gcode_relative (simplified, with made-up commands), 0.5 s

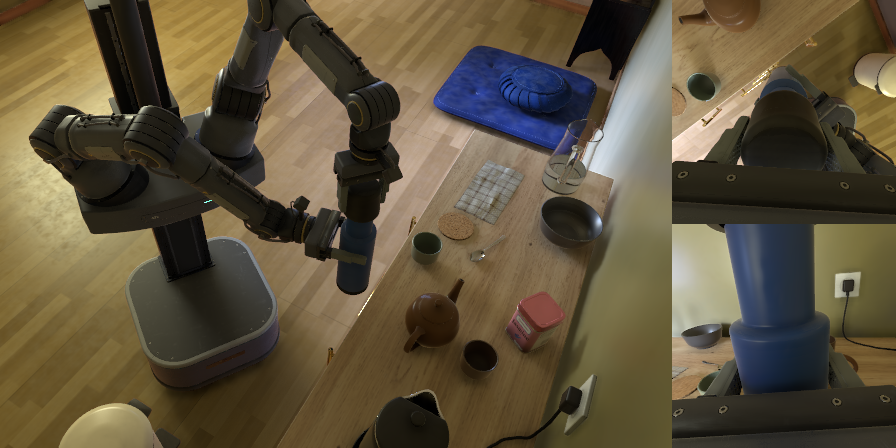R 543 298 181, 71 71 0, 71 -71 0, 72. L 530 284 314, 0 0 -100, -12 -99 0, 72. Camera 1129 -126 1062, -57 34 -75, 46 89 5

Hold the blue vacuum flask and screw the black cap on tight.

T1 G91 G1 X0.0 Y0.0 Z0.0 A0.0 B0.0 C0.0 S61.7
T2 G91 G1 X-0.3 Y-0.1 Z-6.2 A0.0 B0.0 C0.0 S62.1
